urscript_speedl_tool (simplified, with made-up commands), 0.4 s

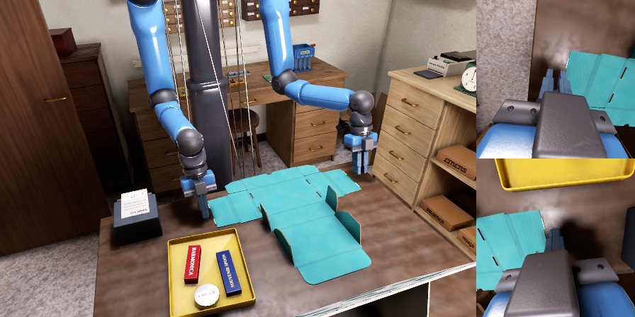R -133 654 727, 11 96 -24, -95 3 -31, 0. L 377 636 894, 4 96 -26, -95 -4 -31, 13. Base. Camera 1536, -3 54 84, 100 5 0

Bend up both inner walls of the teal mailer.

right: speedl(in_tool([0.000, 0.000, 0.000, 0.00, 0.00, 0.00]), a=5)
right: rq_move(255)
left: speedl(in_tool([-0.011, -0.004, 0.039, -0.01, -0.02, 0.00]), a=5)
left: rq_move(238)
set_base([0.000, 0.000, 0.000])
